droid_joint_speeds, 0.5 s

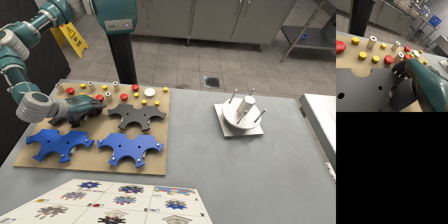R joints 82 43 -87 71 127 -96 -95, 516 -174 33, -13 2 -99, -58 81 9, 96, tips 24 -25 117, 21 92 124, 3 87 127, -15 92 122, -29 111 97. Torso joints 638. Base. Camera 991 37 611, -56 17 -81, 24 97 4

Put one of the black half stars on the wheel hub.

[0.08, 0.01, 0.06, 0.03, 0.03, -0.09, 0.10, 0.13, 0.000, 0.000, 0.000, 0.000, 0.000, 0.000, 0.000, 0.000, 0.000, 0.000, 0.000, 0.000, 0.000, 0.000, 0.000, 0.000, 0.000, 0.000, 0.000]
